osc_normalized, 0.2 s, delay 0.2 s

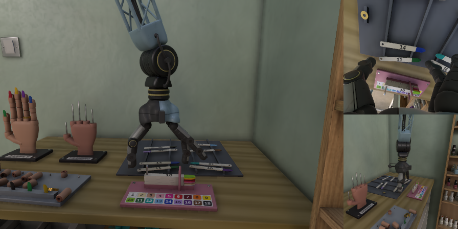R 436 -466 47, 0 0 -100, 0 -100 0, 133, tips 0 -79 176, 30 124 157, 0 77 178, -30 124 157. Base. Camera -134 -397 284, 97 -18 -18, -18 -98 0

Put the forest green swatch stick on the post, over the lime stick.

[0.003, -0.002, -0.037, 0.000, 0.000, 0.000, -0.75, 0.000, 0.000, 0.000, 0.000, 0.000, 0.000, 0.000, 0.000, 0.000, 0.000, 0.000, 0.000, 0.000, 0.000, 0.000]
